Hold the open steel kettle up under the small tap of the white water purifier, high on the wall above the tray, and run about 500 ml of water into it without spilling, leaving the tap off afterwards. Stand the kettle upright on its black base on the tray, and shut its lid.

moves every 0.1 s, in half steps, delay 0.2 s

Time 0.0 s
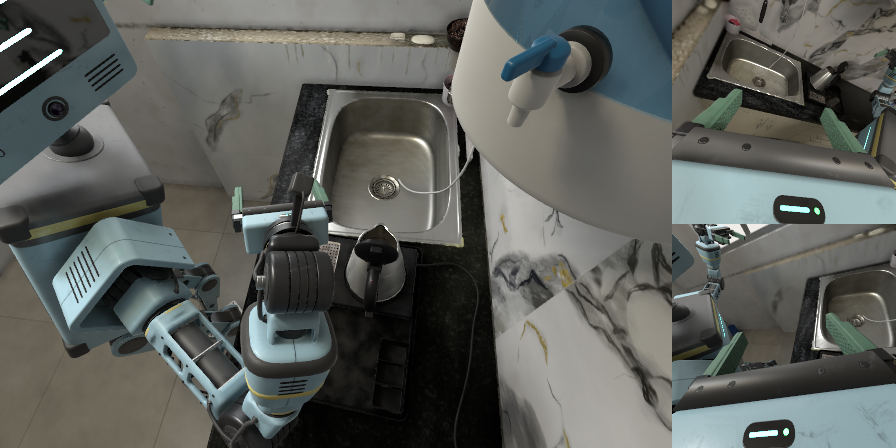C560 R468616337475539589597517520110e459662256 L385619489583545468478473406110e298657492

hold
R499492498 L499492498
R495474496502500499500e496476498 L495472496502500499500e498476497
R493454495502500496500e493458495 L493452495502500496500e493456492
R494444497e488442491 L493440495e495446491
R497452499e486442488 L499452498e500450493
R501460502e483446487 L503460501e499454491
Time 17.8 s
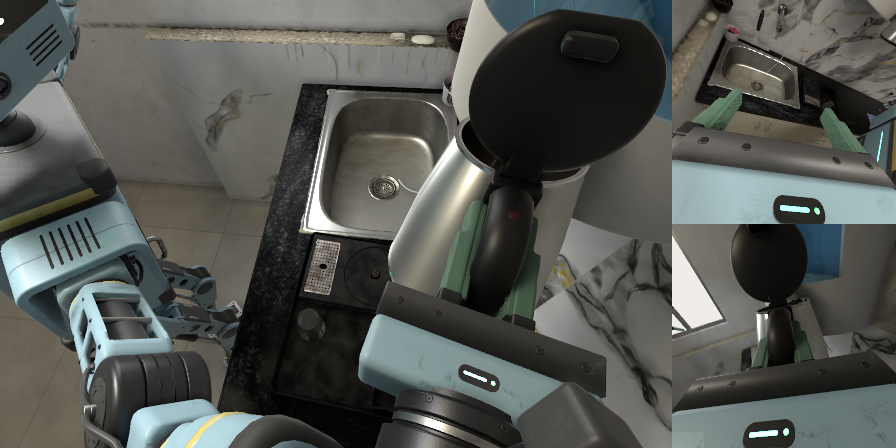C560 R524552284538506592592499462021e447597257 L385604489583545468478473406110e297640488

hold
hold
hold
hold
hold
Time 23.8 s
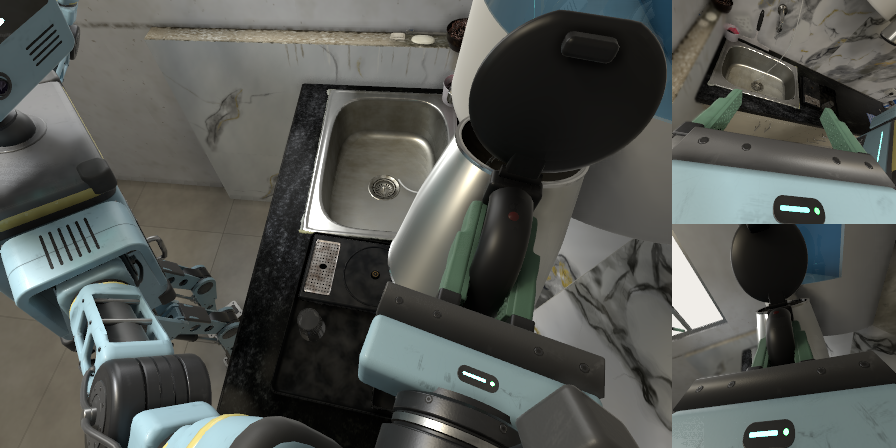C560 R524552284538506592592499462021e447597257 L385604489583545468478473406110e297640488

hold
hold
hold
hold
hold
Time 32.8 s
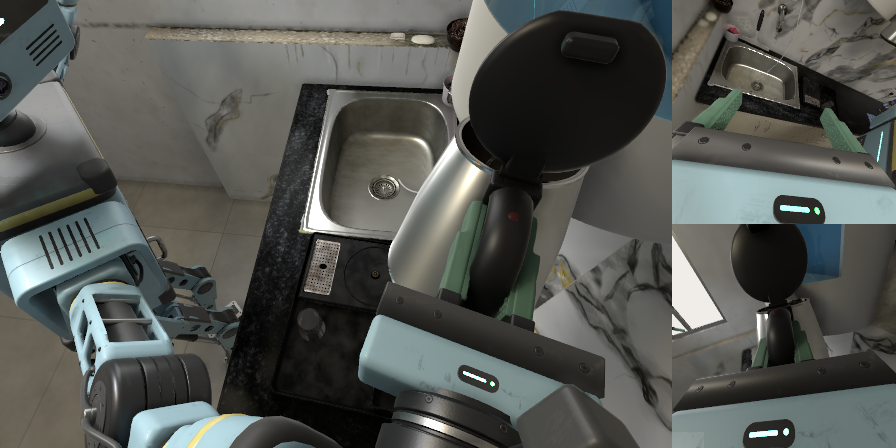C560 R524552284538506592592499462021e447597257 L385604489583545468478473406110e297640488

hold
hold
hold
hold
hold
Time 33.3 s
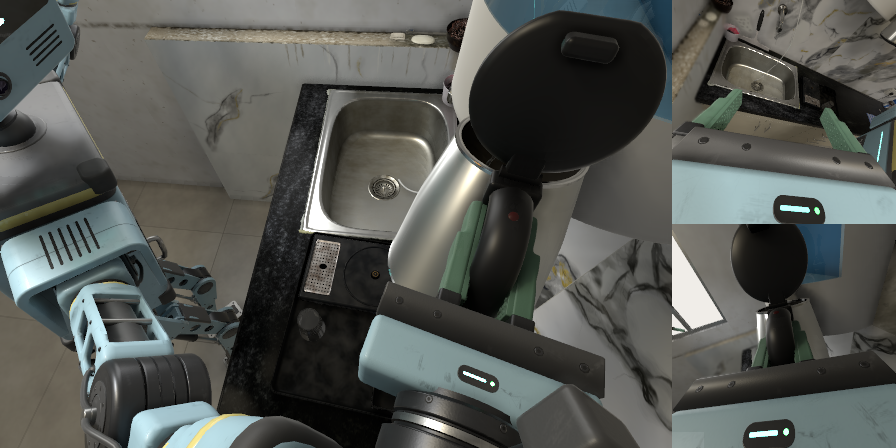C560 R524552284538506592592499462021e447597257 L385604489583545468478473406110e297640488

hold
hold
hold
hold
hold
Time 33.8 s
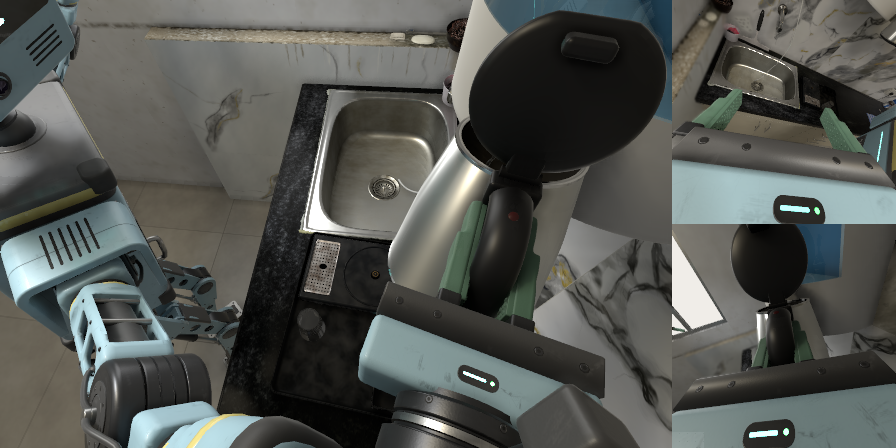C560 R524552284538506592592499462021e447597257 L385604489583545468478473406110e297640488

hold
hold
hold
hold
hold
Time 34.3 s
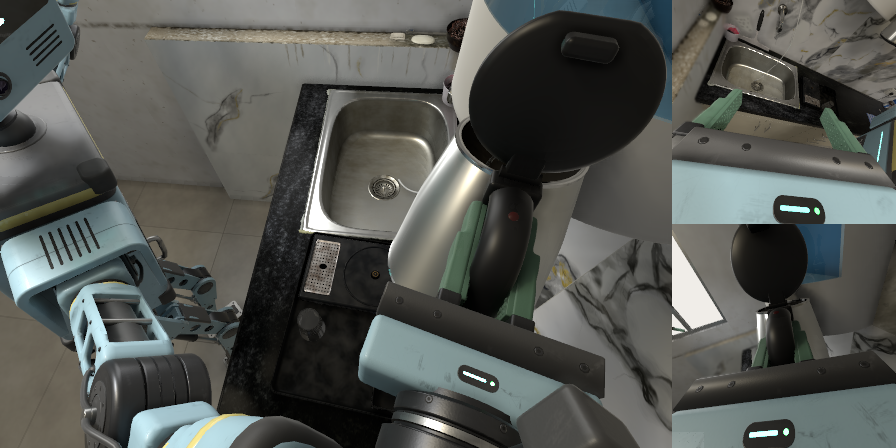C560 R524552284538506592592499462021e447597257 L385604489583545468478473406110e297640488

hold
hold
hold
hold
hold
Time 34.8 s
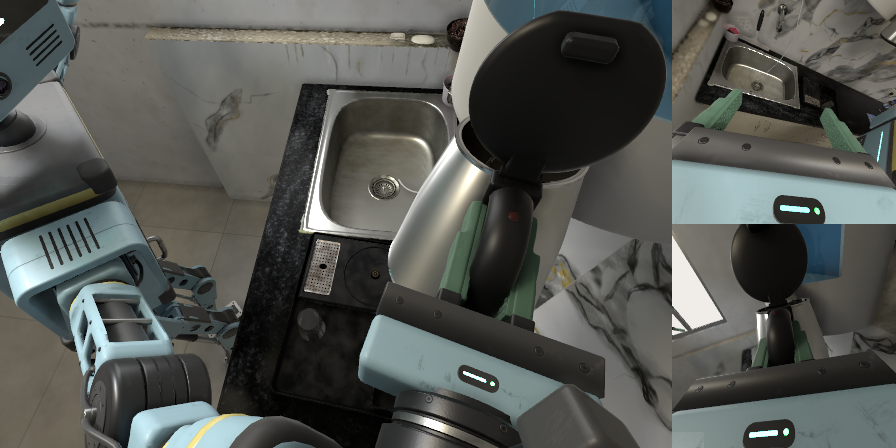C560 R524552284538506592592499462021e447597257 L385604489583545468478473406110e297640488

hold
hold
hold
hold
hold
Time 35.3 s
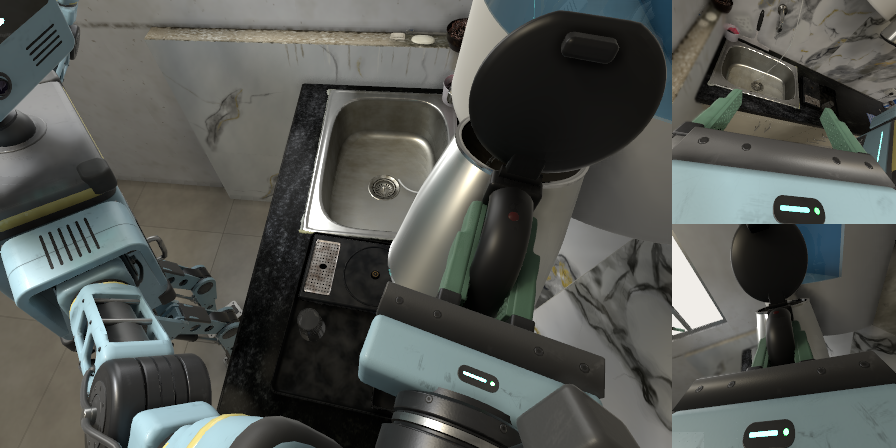C560 R524552284538506592592499462021e447597257 L385604489583545468478473406110e297640488

hold
hold
hold
hold
hold
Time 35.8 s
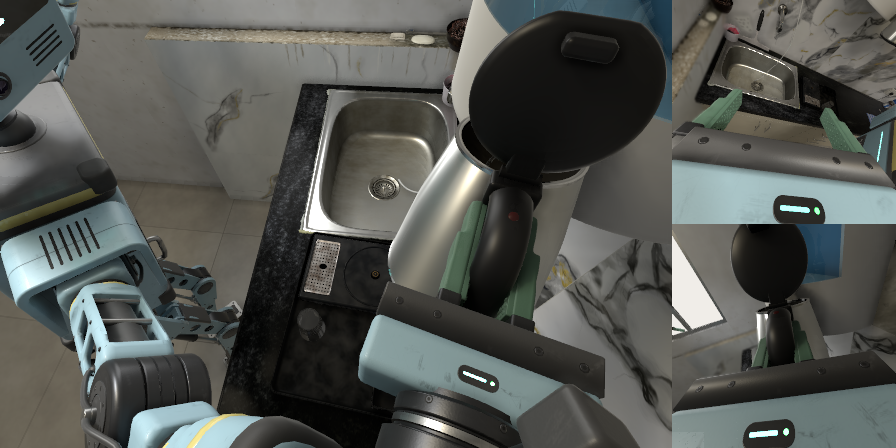C560 R524552284538506592592499462021e447597257 L385604489583545468478473406110e297640488

hold
hold
hold
hold
hold
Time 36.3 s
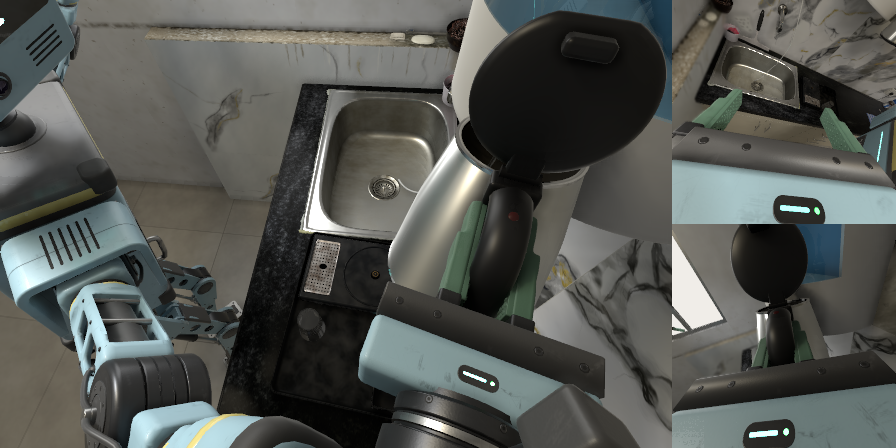C560 R524552284538506592592499462021e447597257 L385604489583545468478473406110e297640488

hold
hold
hold
hold
hold
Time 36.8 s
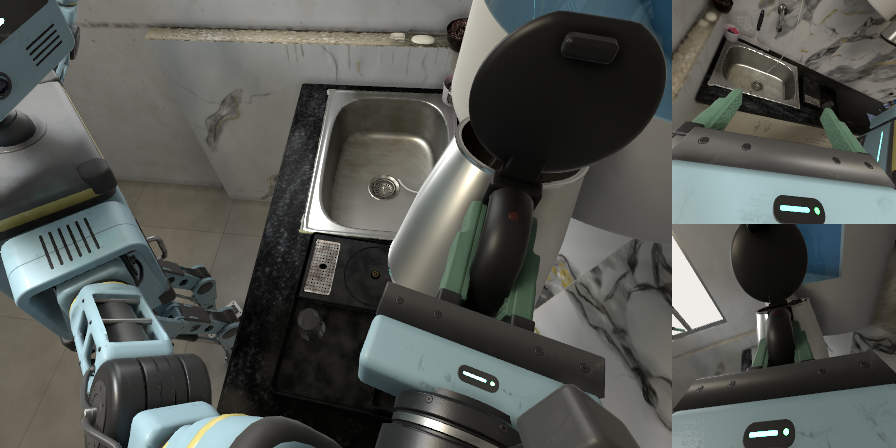C560 R524552284538506592592499462021e447597257 L385604489583545468478473406110e297640488

hold
hold
hold
hold
hold
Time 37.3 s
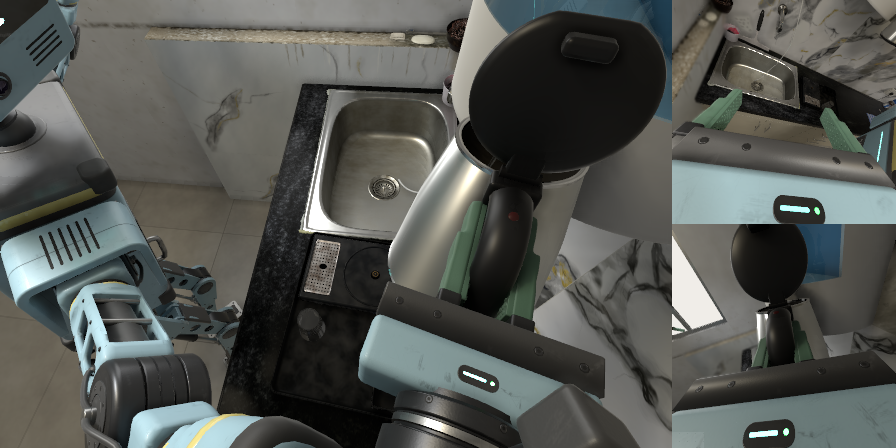C560 R524552284538506592592499462021e447597257 L385604489583545468478473406110e297640488

hold
hold
hold
hold
hold
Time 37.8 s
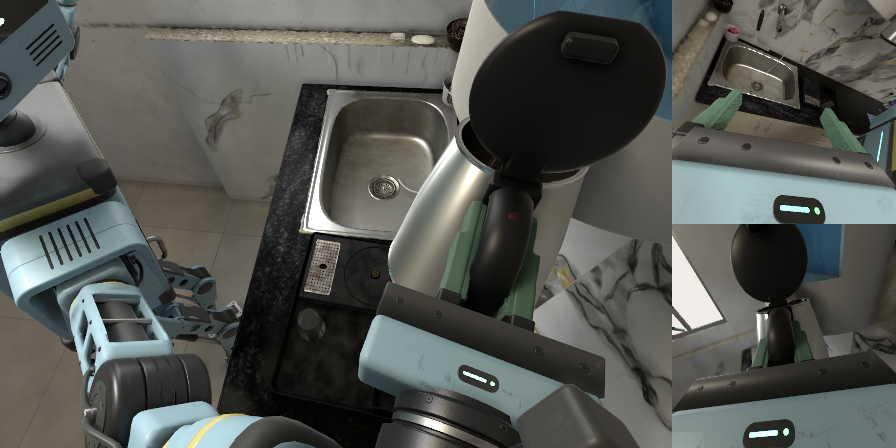C560 R524552284538506592592499462021e447597257 L385604489583545468478473406110e297640488

hold
hold
hold
hold
hold
